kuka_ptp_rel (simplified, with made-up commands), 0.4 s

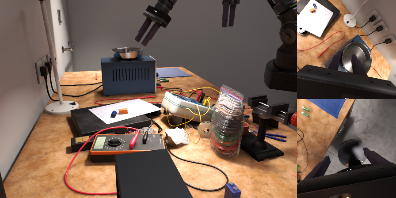R joints -63 20 -23 94 -8 80 42, 390 36 296, 0 0 -100, 0 -100 0, 110. L joints -32 35 -68 84 2 37 57, 622 501 240, 39 43 -81, 92 -23 32, 34. Torso joints 581. Camera 31 1357 335, 52 -79 -33, -84 -54 0

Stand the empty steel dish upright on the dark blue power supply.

R: PTP_REL {A1 0.05, A2 0.07, A3 0.00, A4 -0.08, A5 0.03, A6 0.02, A7 -0.05}
L: PTP_REL {A1 -8.63, A2 -3.22, A3 -5.61, A4 2.03, A5 -3.46, A6 3.53, A7 2.31}
